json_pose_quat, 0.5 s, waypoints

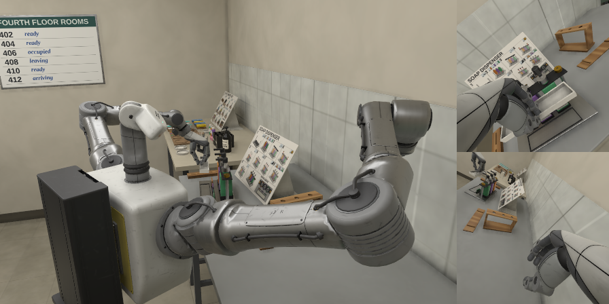R 529 -422 1175, -1 0 -100, 82 58 0, 32, tips 15 26 134, 26 74 135, 7 75 136, -11 44 71. L 585 454 1022, -1 0 -100, -82 58 1, 0, tips 17 -41 133, 26 -55 134, 7 -55 134, -11 -47 60. Base. Camera -339 -819 1550, 62 72 -30, 75 -66 -3
{"right": {"position": [0.529, -0.422, 1.175], "rotation": [0.003, -0.460, -0.888, 0.001], "gripper": 0.032, "thumb": [0.015, 0.026, 0.134], "index": [0.026, 0.074, 0.135], "middle": [0.007, 0.075, 0.136], "ring": [-0.011, 0.044, 0.071]}, "left": {"position": [0.585, 0.454, 1.022], "rotation": [0.006, 0.461, -0.887, -0.002], "gripper": 0.000, "thumb": [0.017, -0.041, 0.133], "index": [0.026, -0.055, 0.134], "middle": [0.007, -0.055, 0.134], "ring": [-0.011, -0.047, 0.060]}, "base": [0.000, 0.000, 0.000]}

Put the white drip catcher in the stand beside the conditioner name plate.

{"right": {"position": [0.529, -0.423, 1.175], "thumb": [0.014, 0.026, 0.134], "ring": [-0.011, 0.044, 0.070]}, "left": {"position": [0.590, 0.465, 0.910], "rotation": [0.003, 0.465, -0.885, -0.005], "thumb": [0.019, -0.065, 0.123], "index": [0.023, -0.043, 0.129], "middle": [0.005, -0.046, 0.128]}}
